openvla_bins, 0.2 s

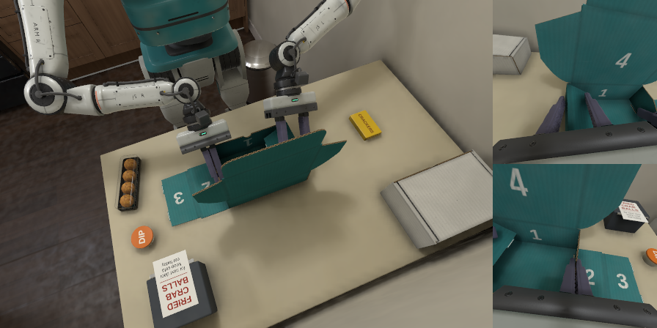R -68 57 695, 29 91 31, -94 33 -10, 2. L 134 -12 673, 16 97 18, -92 21 -33, 49. Camera 1471, -5 -44 -90

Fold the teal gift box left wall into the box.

128 128 128 128 128 128 0 128 134 140 138 149 117 91
